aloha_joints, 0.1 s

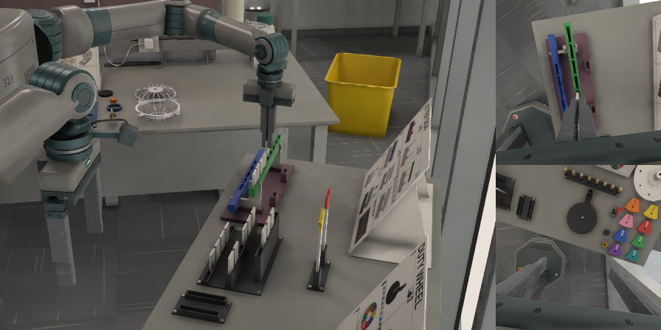R joints 104 79 -81 138 -70 103 -118, 362 -381 333, 0 0 -100, 0 -100 0, 128. L joints 83 59 -87 98 86 -87 -61, 603 403 159, 0 0 -100, 99 -17 0, 4. Torso joints 736. Base. Camera 682 -1197 921, -7 88 -46, 100 9 2
[1.443, 1.025, -1.526, 1.704, 1.495, -1.514, -1.057, 0.03, 1.822, 1.376, -1.405, 2.415, -1.225, 1.803, -2.057, 1.00, 0.736, 0.000, 0.000, 0.000]

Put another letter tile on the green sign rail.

[1.428, 1.022, -1.529, 1.701, 1.485, -1.500, -1.056, 0.00, 1.822, 1.375, -1.405, 2.415, -1.225, 1.803, -2.057, 1.00, 0.736, 0.000, 0.000, 0.000]
